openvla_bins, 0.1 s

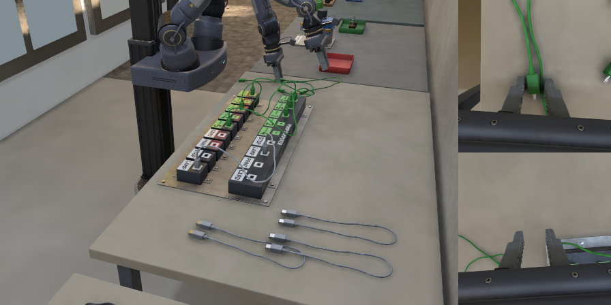R 353 -322 1716, 37 86 36, -33 48 -81, 30. L 217 -322 2012, 24 88 41, -33 47 -82, 27. Base. Camera 754, 0 -86 -50

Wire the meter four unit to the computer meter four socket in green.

128 128 128 128 128 128 69 128 128 128 130 127 129 63 128 128 128
